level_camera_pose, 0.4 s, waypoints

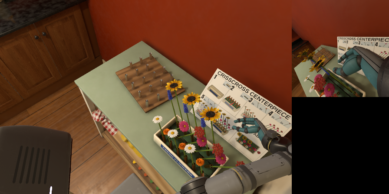R 338 680 357, -81 47 35, 49 20 85, 11, tips 13 23 104, 13 56 105, 5 37 62. Base. Camera 1017, -1 81 58, 100 1 0
R585670339419547535549520585011t500500500i500500500m500500500 B500500500

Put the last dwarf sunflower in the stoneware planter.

R585668339419547535549520585011m500500499
